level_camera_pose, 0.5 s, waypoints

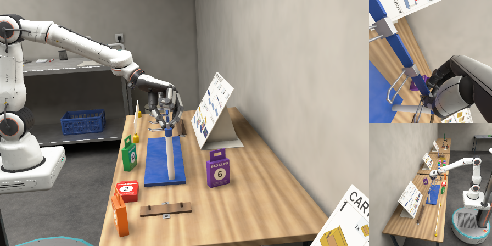R -84 414 1285, 13 83 -55, 99 -8 10, 6, tips 21 53 176, 34 80 178, 7 81 178, -15 61 79, -31 60 72. Base. Camera 616, -2 31 95, 100 5 0
R479603571513583445599492510006t500500500i500500500m500500500r500500500l500500500 B500500500

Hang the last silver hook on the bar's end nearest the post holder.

R479603571513583445599492510011t500497501i500502500m500503500l501500500
